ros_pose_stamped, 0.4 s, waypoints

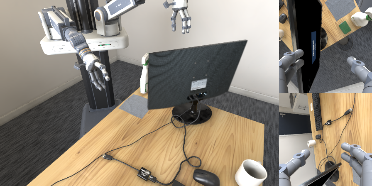R 626 103 288, 69 41 -60, -46 -39 -80, 65, tips 0 -42 146, 12 41 147, -12 41 147. L 487 508 463, 16 8 -98, -98 -12 -17, 92, tips 0 55 146, 12 -54 147, -12 -54 147. Camera 1268 141 680, -79 16 -59, 20 98 -1
right_pose: {position: {x: 0.6261, y: 0.1030, z: 0.2882}, orientation: {x: -0.797, y: 0.402, z: -0.241, w: 0.380}}
right_gripper: {position: 0.0652}
right_thumb: {thumb_x: 0.0000, thumb_y: -0.0415, thumb_z: 0.1456}
right_index: {index_x: 0.0115, index_y: 0.0406, index_z: 0.1469}
right_middle: {middle_x: -0.0115, middle_y: 0.0409, middle_z: 0.1468}
left_pose: {position: {x: 0.4872, y: 0.5077, z: 0.4628}, orientation: {x: -0.749, y: 0.657, z: -0.033, w: 0.083}}
left_gripper: {position: 0.0920}
left_thumb: {thumb_x: 0.0000, thumb_y: 0.0551, thumb_z: 0.1456}
left_index: {index_x: 0.0115, index_y: -0.0540, index_z: 0.1467}
left_middle: {middle_x: -0.0115, middle_y: -0.0541, middle_z: 0.1469}

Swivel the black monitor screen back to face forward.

right_pose: {position: {x: 0.6261, y: 0.1030, z: 0.2883}, orientation: {x: -0.797, y: 0.402, z: -0.241, w: 0.380}}
right_gripper: {position: 0.0659}
right_thumb: {thumb_x: 0.0000, thumb_y: -0.0419, thumb_z: 0.1456}
right_index: {index_x: 0.0115, index_y: 0.0412, index_z: 0.1468}
right_middle: {middle_x: -0.0115, middle_y: 0.0413, middle_z: 0.1468}
left_pose: {position: {x: 0.4755, y: 0.4991, z: 0.4635}, orientation: {x: -0.749, y: 0.657, z: -0.032, w: 0.081}}
left_gripper: {position: 0.0923}
left_thumb: {thumb_x: 0.0000, thumb_y: 0.0555, thumb_z: 0.1456}
left_index: {index_x: 0.0115, index_y: -0.0539, index_z: 0.1465}
left_middle: {middle_x: -0.0115, middle_y: -0.0545, middle_z: 0.1468}
